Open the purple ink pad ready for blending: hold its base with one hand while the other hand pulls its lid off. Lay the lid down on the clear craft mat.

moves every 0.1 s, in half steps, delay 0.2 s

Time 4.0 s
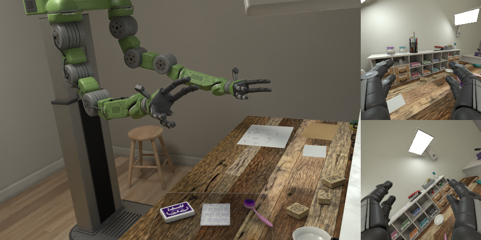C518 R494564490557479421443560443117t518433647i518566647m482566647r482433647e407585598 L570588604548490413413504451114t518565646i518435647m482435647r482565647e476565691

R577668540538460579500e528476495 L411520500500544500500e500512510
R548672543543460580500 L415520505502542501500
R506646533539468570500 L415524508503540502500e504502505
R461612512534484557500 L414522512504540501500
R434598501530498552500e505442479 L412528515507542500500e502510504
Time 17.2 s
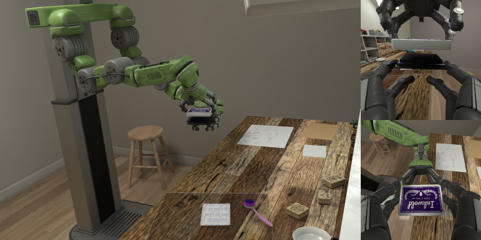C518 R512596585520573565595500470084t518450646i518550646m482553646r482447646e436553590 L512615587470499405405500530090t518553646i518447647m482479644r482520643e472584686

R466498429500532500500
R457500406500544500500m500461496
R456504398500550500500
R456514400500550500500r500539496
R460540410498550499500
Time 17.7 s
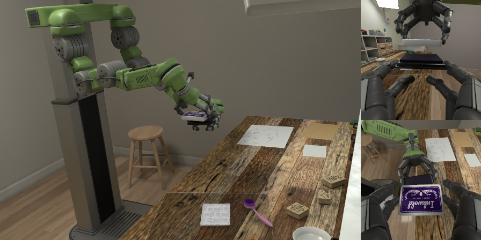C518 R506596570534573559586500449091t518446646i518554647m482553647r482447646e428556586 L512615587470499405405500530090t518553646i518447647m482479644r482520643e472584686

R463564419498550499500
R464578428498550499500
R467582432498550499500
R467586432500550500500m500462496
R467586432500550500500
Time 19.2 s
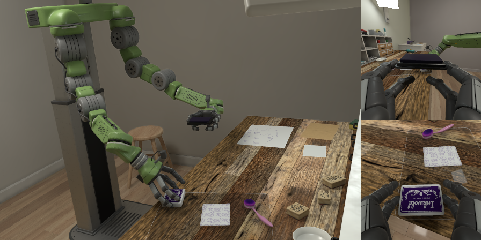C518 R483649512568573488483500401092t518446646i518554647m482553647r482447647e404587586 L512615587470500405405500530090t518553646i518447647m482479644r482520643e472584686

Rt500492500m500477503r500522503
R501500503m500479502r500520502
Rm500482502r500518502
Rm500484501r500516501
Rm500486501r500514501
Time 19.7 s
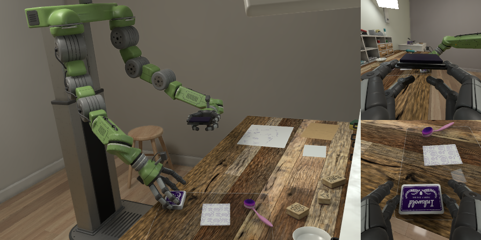C518 R483650513568573488483500402113t518435646i518564647m482554649r482446649e404587587 L512615587470499405405500530090t518553646i518447647m482479644r482520643e472584686

Rm500489501r500512501
Rm500491500r500510501
Rm500493500r500508500
Rm500495500r500505500
Rm500497500r500503500
Rm500498500r500501500
Rm500500499r500499500
Rm500502499r500498499
Rm500504499r500496499
Rm500505499r500495499
Rm500507499r500493499
Rm500506499r500493498
Rm500505499r500495499
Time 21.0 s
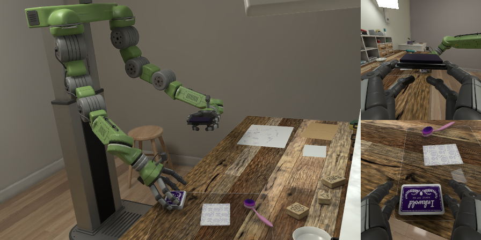C518 R483650513567573488483500402114t518435646i518565647m482559648r482442648e404587586 L512615587470499405405500530090t518553646i518447647m482479644r482520643e472584686

hold
Rm500501500
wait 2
R499482504
R502464511500496500500
R510440528500482500500
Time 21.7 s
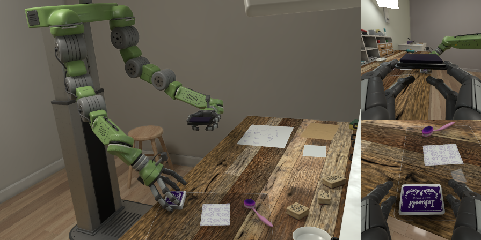C518 R483650513567573488483500402114t518435646i518565647m482565647r482435647e404587587 L512615587470499405405500530090t518553646i518447647m482479644r482520643e472584686

R519422547500468500500
R527412564500456500500
R532408575500450500500
R533406580502446501500
R533406580502446501500
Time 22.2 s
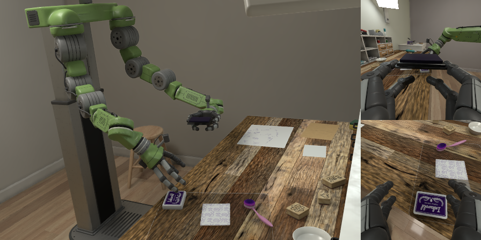C518 R487634522568573502503499400114t518435646i518565647m482565647r482435647e405583588 L512615587470499405405500530090t518553646i518447647m482479644r482520643e472584686

R534406581502444501500
R534408581502444501500
R536408582502446501500
R537414585502444501500e553438485
R538438593502442501500e559452492
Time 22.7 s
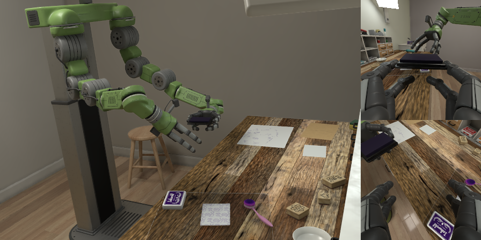C518 R496610544559574533550499413114t518435646i518565647m482565647r482435647e413569585 L512615587470499405405500530090t518553646i518447647m482479644r482520643e472584686

R541466603502442501500e562468501
R542490608500442500500e568480510 Le503500499
R539506606500444500500e566482516
R530520583500458500500
R520530557500476500500
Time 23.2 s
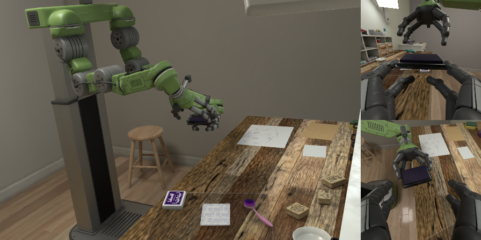C518 R506598569534574558586500449114t518435646i518565647m482565647r482435647e428559585 L512615587470500405405500530090t518553646i518447647m482479644r482520643e472585687

R508530532500490500500
R500522514
R498512506
R498504503500500500500
hold
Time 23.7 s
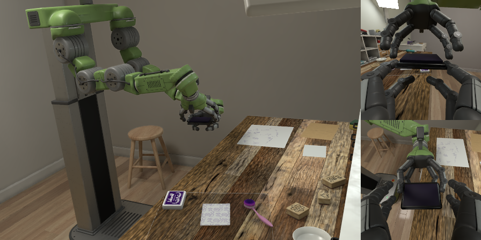C518 R511604583520574564595501469114t518435646i518565647m482565647r482435647e435560589 L512615587470499405405500530090t518553646i518447647m482479644r482520643e472585687

hold
R498502503501500498500t500506500i500494500m500495500r500505500
R499506504t500512500i500489500m500489500r500511500
Rt500511500i500488500m500489500r500511500
R498500503t500508500i500495500m500496500r500504500
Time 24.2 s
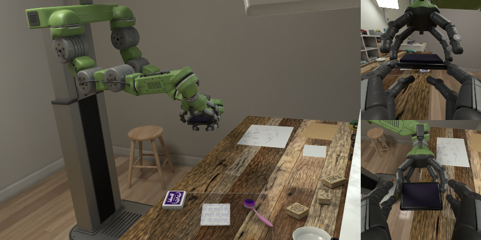C518 R511605583520574565595500469111t518436646i518564647m482564647r482436647e436560589 L512615587470499405405500530090t518553646i518447647m482479644r482520643e472585687

Ri500496500m500495500r500504500
Rt500494500i500496500r500504500
Rt500497501i500490501m500490501r500510501
Rt500502502i500486501m500485501r500515501
Rt500505501i500489500
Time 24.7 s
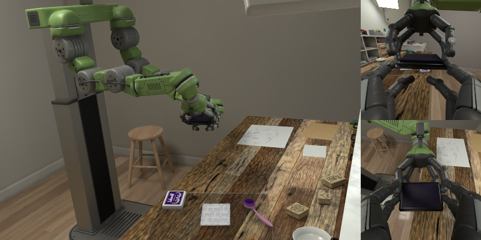C518 R511606583521573565595500469089t518447647i518552647m482554647r482445647e435561589 L512615587470499405405500530090t518553646i518447647m482479644r482520643e472585687

hold
Lt500488500i500520499
Rt500497499i500512500m500497500r500503500 Lt500496500i500507500
Rt500500499 L499498504t500501500i500499500m500499500
Rr500504500 Lt500501500i500499500m500498500r500502500
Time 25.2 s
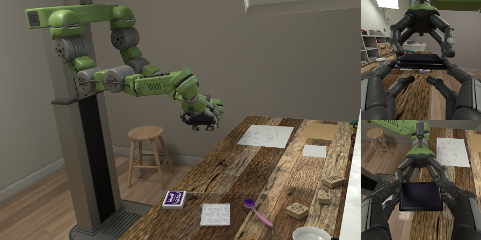C518 R511606583521573565595500469074t518449648i518539647m482553647r482446647e435561589 L512615587470499405405500530091t518554646i518447647m482479644r482520643e472585687

Rm500495500r500506500 Lt500502500i500498500m500497500r500503500
Rm500494500 Lt500502500i500498500m500497500r500503500
Rm500493500r500506500 Lt500504500i500495500m500492501r500508501
Rr500507500 Lt500507500i500490500m500480502r500521503
Rm500492500r500508500 Lt500511500i500485500m500469502r500532503
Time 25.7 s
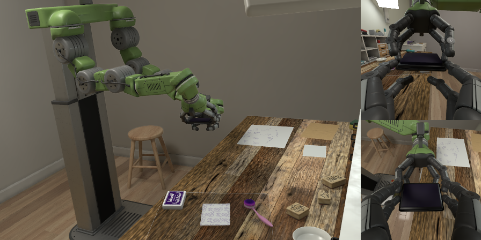C518 R511606583521573565595500469086t518449647i518551647m482554646r482446646e435561589 L512615587470499405405500530097t518557646i518444647m482476644r482523643e472585687

Lt500512501i500486500m500466502r500534502
Rm500491500r500509500 Lt500508500i500492500m500475500r500525500
Lt500502500
Rm500490500r500510500 Lt500498499
L498498503t500497500i500502500m500498500r500502500
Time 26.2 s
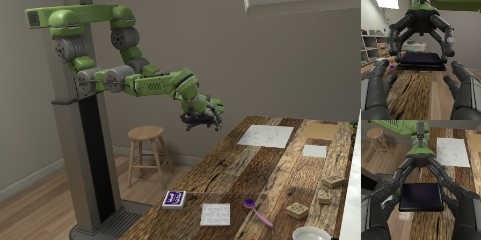C518 R511606583521573565595500469086t518449647i518551647m482554646r482446646e435561589 L512615587470499405405500530126t518571647i518426646m482437647r482563647e472585687

Rm500489501r500511501 L504498519t500496500i500503500
L511498541i500504500r500501500
R496502492500508500500m500488501r500512501 L519498568i500504500
R490506479500518500500 L523498588i500504500
R482516459499532502500m500487501r500513501 L522498582
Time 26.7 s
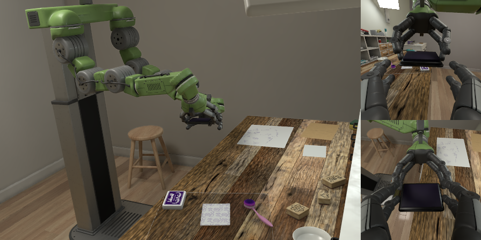C518 R511606583521573565595500469086t518449647i518551647m482554646r482446646e435561589 L514615593470500405405500530120t518567647i518430647m482434647r482566647e472585689

R475524440499546502500 L517498564
R472528428501556503500m500486501r500514501 L509498537
R471530422501560503500m500485500r500514500
R473532422501560503500r500515500
R474530424498560503500m500484500
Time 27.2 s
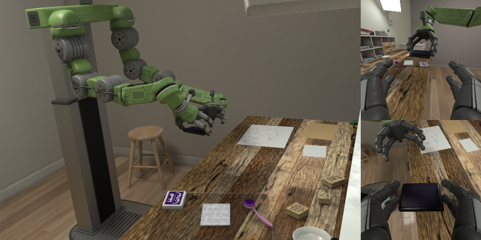C518 R506612568542574552576502435086t518449647i518551647m482554646r482446646e425570588 L519615609470499405405500530117t518566647i518433647m482434647r482566647e472587698

R474530424498560503500r500516500
R474530424498560503500m500484500
R474530424498562503500m500483500
R474530424498562503500r500517500
R476530425501562503500m500482500
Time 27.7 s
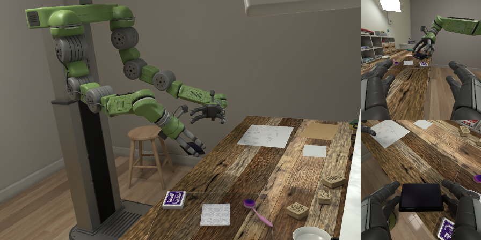C518 R500621546561576522530504405086t518449647i518551647m482554646r482447646e413580591 L519615609470499405405500530117t518566647i518433647m482434647r482566647e472587697

R477532424501562503500r500518500
R477532424498560503500m500481500
R478530425497560505500r500519500
R478530425498562503500m500480500
R478530425498562503500
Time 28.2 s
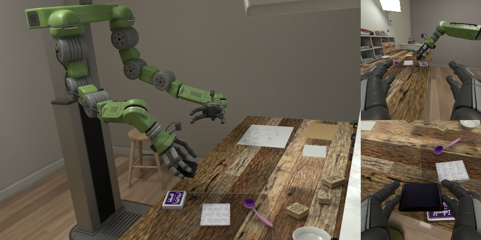C518 R494630523561578487474504404086t518449647i518551647m482553646r482447646e408585593 L519615609470499405405500530117t518566647i518433647m482434647r482566647e472587697

R478532425499562504500r500520500
R481528424499562504500m500479499r500521499
R479528423497562505500
R481530424497560505500m500478499
R483530436498552503500r500522499
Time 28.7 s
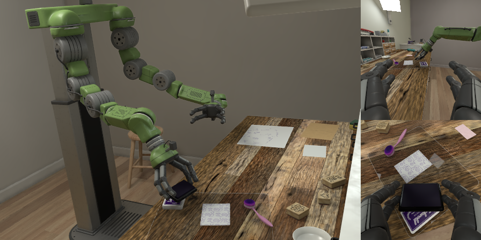C518 R487639501542580457426503433086t518449647i518551647m482553646r482447646e412584590 L519615609470499405405500530117t518566647i518433647m482434647r482566647e472587697

R487526448498542503500
R491526470499528502500m500477499r500523499
R498522489499514502500
R497518501
R498508503t500497500i500503500m500479500r500521500
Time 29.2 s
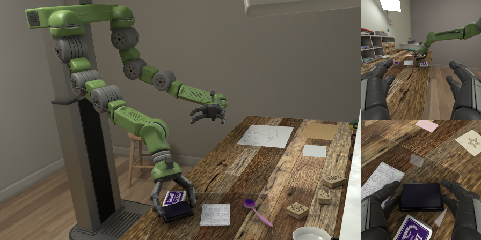C518 R483648486521580444406500466086t518449647i518551647m482553646r482447646e422577580 L519615609470500405405500530117t518566647i518433647m482434647r482566647e472587698

R499506504t500491500i500509500m500485502r500515502
R501502503t500486499i500513499m500492503r500508503
Rm500494503r500506503
Rt500494500i500506500m500496503r500504503
Rm500498502r500502502
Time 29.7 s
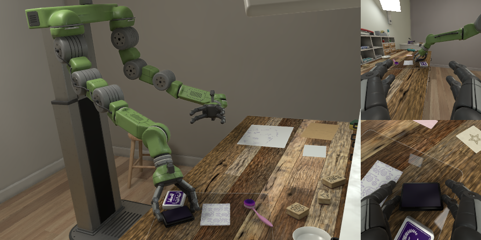C518 R483650486520580443406500466107t518438647i518561647m482554648r482446648e423577578 L519615609470499405405500530117t518566647i518433647m482434647r482566647e472587698

R497500505i500501500m500500501r500500501
Rt500501500m500502500r500498500
R498500503m500503499r500496499
Rm500505499r500494499
Rm500507498r500493498
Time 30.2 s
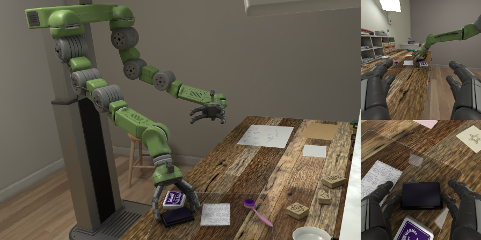C518 R483650486520580443406500467114t518435647i518565647m482556650r482445650e423577579 L519615609470499405405500530117t518566647i518433647m482434647r482566647e472587697

Rm500507498r500493498
R498488503m500505498r500494498
R498474503500500500500r500495498
R497456508r500497499
R494444515r500499500e488506518
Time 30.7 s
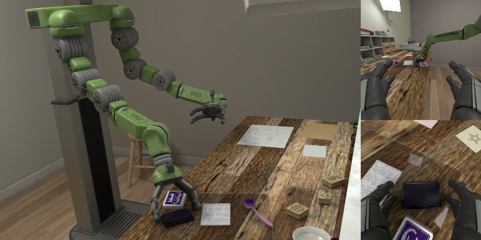C518 R483649486520580444406500466113t518435647i518565647m482564647r482436647e423577579 L519615609470499405405500530117t518566647i518433647m482434647r482566647e472587697

R490436529e483516529
R485434540r500501500 Le507502497
R485446540
R489460531
R495476518
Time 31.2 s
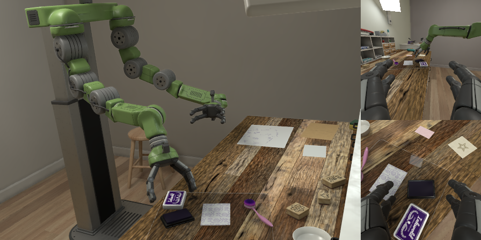C518 R481634493520580443406500466114t518435647i518565646m482565647r482435647e418580586 L519615609469499405405500531117t518566647i518433647m482434647r482566647e472586697

hold
R499498502
hold
hold
hold
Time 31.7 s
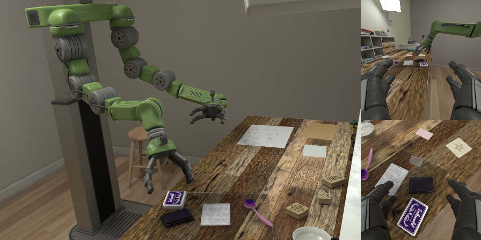C518 R480630496520580444406500466114t518435647i518565646m482565647r482435647e416581589 L519615609470499405405500530117t518566647i518433647m482434647r482566647e472587697

hold
hold
hold
hold
hold
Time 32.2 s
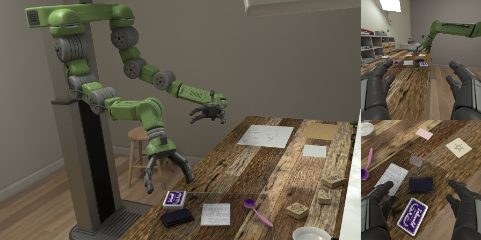C518 R480630496520580444406500466114t518435647i518565646m482565647r482435647e416581589 L519615609470499405405500530117t518566647i518433647m482434647r482566647e472587697

hold
hold
hold
hold
hold
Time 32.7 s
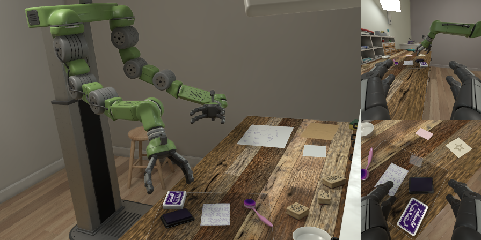C518 R480630496520580444406500466114t518435647i518565646m482565647r482435647e416581589 L519615609470499405405500530117t518566647i518433647m482434647r482566647e472587697

done
